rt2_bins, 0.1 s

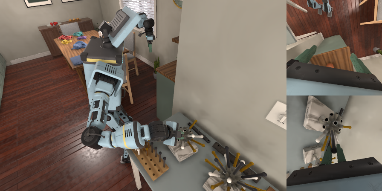R 414 -547 1064, 67 29 -69, 26 77 58, 16. L 340 291 1217, 0 0 -100, 0 100 0, 110. Base. Camera 215 -1002 1742, 2 77 -64, 100 -7 -6

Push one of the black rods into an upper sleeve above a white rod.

0 128 128 128 128 128 128 255 128 128 128 128 128 128 0 128 128 128
